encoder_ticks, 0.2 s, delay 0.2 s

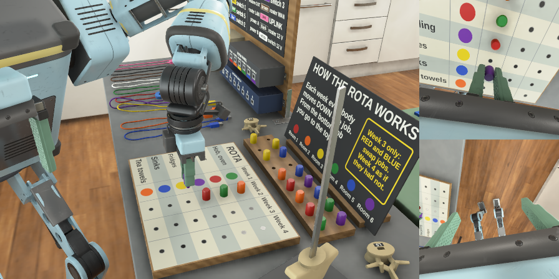R joints 151 27 -94 94 -64 97 -113, 492 -109 1043, 0 0 -100, 0 -100 0, 110. L joints -18 136 39 125 102 -58 125, 424 246 827, -1 0 -100, 87 -49 -1, 16. Torso joints 321. Base. Camera 917 -196 1307, -60 62 -51, 72 69 -1
3772,2359,973,3118,1321,3152,766,110,1840,3590,2487,3473,3211,1384,3474,16,321,0,0,2048

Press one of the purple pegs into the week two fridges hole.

3771,2359,973,3118,1321,3151,766,110,1819,3583,2505,3472,3194,1380,3484,0,322,0,0,2048
